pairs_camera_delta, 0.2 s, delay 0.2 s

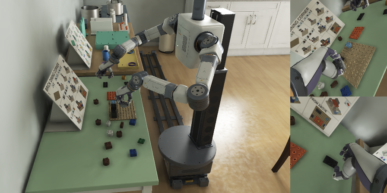R -279 -123 1813, -3 85 53, -99 4 -11, 27, tips 16 18 106, 16 76 108, 6 44 74, -10 41 66, -21 39 59. L -119 37 1489, -3 83 55, 91 24 -32, 26, tips 15 -25 124, 24 -66 126, 6 -66 125, -10 -43 56, -22 -42 51. Base. Camera 918, 3 -84 -53

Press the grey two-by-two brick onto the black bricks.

R: position x=+0 y=+0 z=+0 grip=+1 thumb thumb_x=+0 thumb_y=+0 thumb_z=+0 index index_x=+0 index_y=+0 index_z=-1 middle middle_x=+0 middle_y=+0 middle_z=+0 ring ring_x=+0 ring_y=+0 ring_z=-1 little little_x=+0 little_y=+0 little_z=+0 | L: position x=-35 y=-1 z=-13 rotation rx=+0.5 ry=-15.7 rz=-9.8 grip=-15 thumb thumb_x=+2 thumb_y=-24 thumb_z=-8 index index_x=-2 index_y=+12 index_z=-3 middle middle_x=+0 middle_y=+12 middle_z=-4 ring ring_x=+0 ring_y=+0 ring_z=+0 little little_x=+1 little_y=+0 little_z=+0 | base forward=+0 left=+0 turn_left=+0.0
